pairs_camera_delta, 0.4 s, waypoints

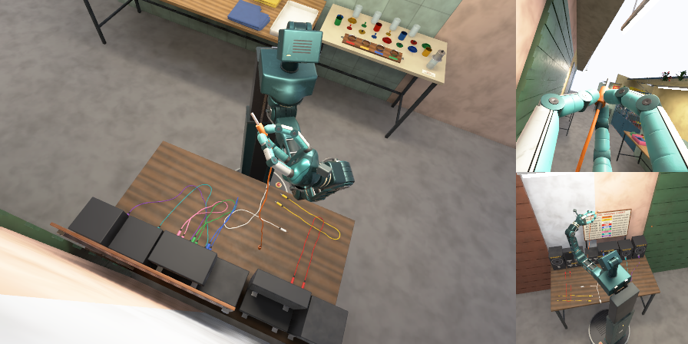R 17 -82 590, -74 -61 -29, 36 -71 60, 8, tips 0 -13 151, 10 6 151, -11 6 152. Base. Camera 1374, 11 -47 -88

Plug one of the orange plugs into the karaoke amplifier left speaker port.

position x=+119 y=+84 z=+30 rotation rx=+16.2 ry=-10.4 rz=+3.2 grip=-8 thumb thumb_x=+0 thumb_y=+13 thumb_z=-7 index index_x=-19 index_y=-11 index_z=-14 middle middle_x=+16 middle_y=-13 middle_z=-11 | base forward=+0 left=+0 turn_left=+0.0
